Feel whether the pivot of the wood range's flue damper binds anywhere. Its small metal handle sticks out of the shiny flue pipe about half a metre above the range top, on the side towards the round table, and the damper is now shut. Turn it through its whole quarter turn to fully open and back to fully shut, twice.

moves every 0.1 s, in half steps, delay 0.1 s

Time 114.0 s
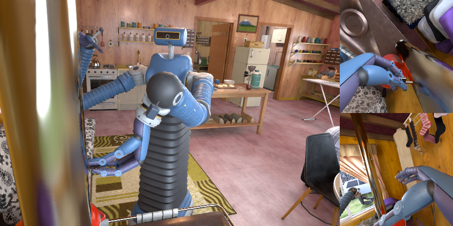C518 R406509527561531427441456432116t515473639i523611642m506611642r489611637e343615603 L463568363414540470459409496003t515470645i523452642m506452642r490459637e538574485

L504492501477500467500t503479498i496516492
L504492501477500467500t502477498i496517491
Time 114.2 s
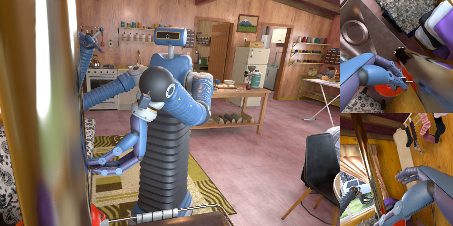C518 R406509527561531427441456432116t515473639i523611642m506611642r489611637e343615603 L463568363417546467451413501003t516470644i523451643m506453642r490459637e538574485

L506494498477500467500
L506492498477498467500
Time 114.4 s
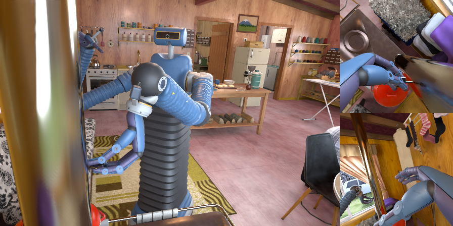C518 R406509526561531427441456432116t515473639i523611642m506611642r489611637e343615603 L464568363424553462439421510004t516470644i522451643m506453642r490457638e538575485

L504492501477498465500r500500499
L504492501477500465500
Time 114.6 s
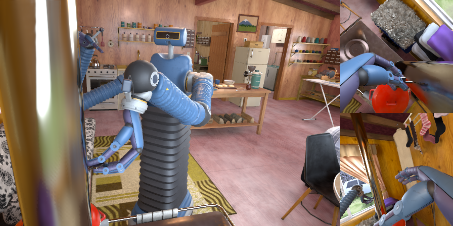C518 R406509526561531427441456432116t515473639i523611642m506611642r489611637e343615603 L464568363431559458431430516004t516470644i522451643m506453642r490457638e539576485

L506492500477500467500
L506492500477500467500
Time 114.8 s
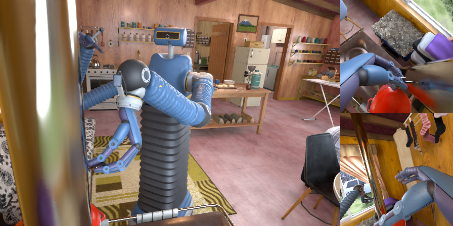C518 R406509526561531427441456432116t515473639i523611642m506611642r489611637e343615603 L464568363438563453423440521004t516470644i522451643m506453642r490457637e539577485

L506492500477498465500e502496499
L504492501477498465500e504496501
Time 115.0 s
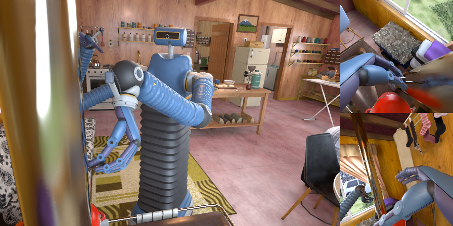C518 R406509526561531427441456432116t515473639i523611642m506611642r489611637e343615603 L464568363444565449418448525004t516470644i522451643m506453642r490457637e540577485

L504492501477500467500
L504492501477500467500
